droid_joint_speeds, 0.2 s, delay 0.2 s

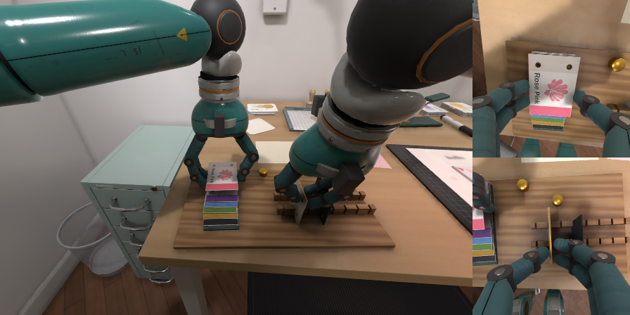R joints 73 50 -78 124 -134 84 3, 410 -110 63, 34 -1 -94, -1 -100 0, 6, tips 0 -11 146, 12 11 147, -12 12 146. L joints 70 21 -53 77 -122 97 -28, 484 20 43, -5 1 -100, 3 -100 -1, 55, tips 0 37 146, 12 -35 147, -12 -35 147. Torso joints 462. Base. Head -1 35. Camera 195 -2 286, 82 -1 -57, -2 -100 0

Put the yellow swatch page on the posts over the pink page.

[0.00, 0.00, 0.00, 0.00, 0.00, 0.00, 0.00, 1.00, 0.000, -0.006, -0.002, 0.000, -0.007, 0.000, 0.000, -0.006, 0.000, -0.01, -0.01, -0.01, -0.02, -0.01, -0.02, -0.01, 0.68, 0.000, 0.000, 0.000, 0.000, 0.000, 0.000, 0.000, 0.000, 0.000, 0.000, 0.000, 0.000, 0.00, 0.00, 0.00]
